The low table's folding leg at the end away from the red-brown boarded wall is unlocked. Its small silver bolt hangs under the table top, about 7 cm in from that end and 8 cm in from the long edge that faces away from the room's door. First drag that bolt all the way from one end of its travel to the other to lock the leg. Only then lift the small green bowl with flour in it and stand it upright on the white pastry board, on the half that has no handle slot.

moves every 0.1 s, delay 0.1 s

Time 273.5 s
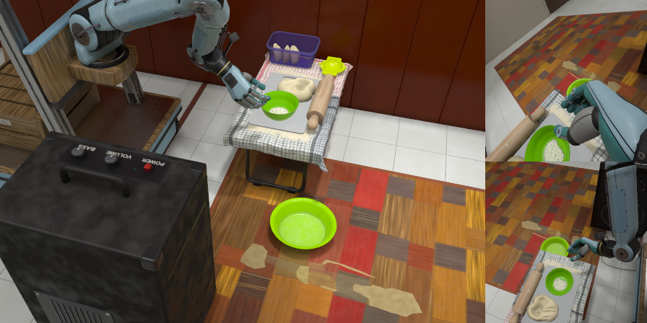C544 R511739582575559530521522405033t515523625i521571626m504570625r487571621l473572610e472630536

hold
hold
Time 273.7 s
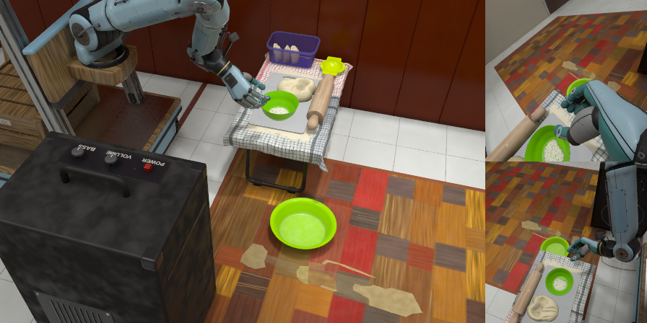C544 R511739582575559530521522405033t515523625i521571626m504570625r487571621l473572610e472630536

hold
hold
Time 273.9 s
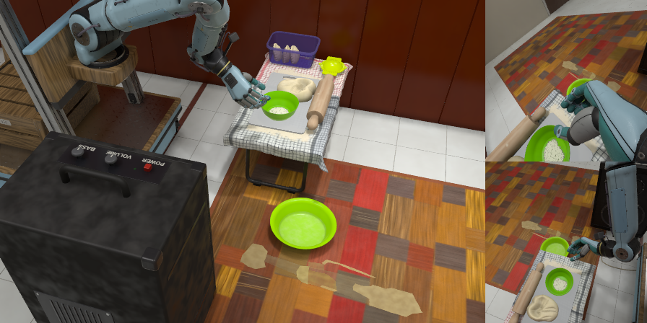C544 R511739582575559530521522405033t515523625i521571626m504570625r487571621l473572610e472630536

done
